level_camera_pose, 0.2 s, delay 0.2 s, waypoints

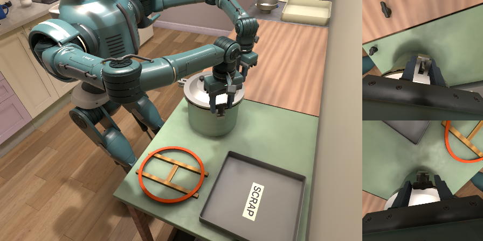R 107 537 607, 0 100 -1, -94 0 -33, 51. L 208 567 818, 0 100 0, 57 0 -82, 29. Base. Camera 1486, -4 70 71, 100 5 0
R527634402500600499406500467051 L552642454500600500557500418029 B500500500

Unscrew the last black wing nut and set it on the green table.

R526634396500600499406500467051 L552642455500600501558500418000 B499500500
